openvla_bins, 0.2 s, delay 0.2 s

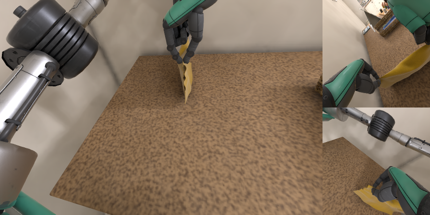R 51 -118 313, 13 66 73, -97 -7 24, 0, tips 15 39 123, 17 53 124, 7 45 63, -10 43 56, -22 42 51. L 87 -264 434, 16 60 79, -97 -5 24, 0, tips 16 -42 123, 16 -56 124, 7 -45 63, -10 -43 56, -22 -42 51. Base. Head 22 28. Camera 1094, -14 -66 -74

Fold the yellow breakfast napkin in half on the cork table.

141 131 116 128 128 128 0 128 128 128 128 128 128 128 128 128 128 128 128 128 128 128 141 132 116 126 127 130 0 128 128 128 128 128 128 128 128 128 128 128 128 128 128 128 128 128 128 128 128
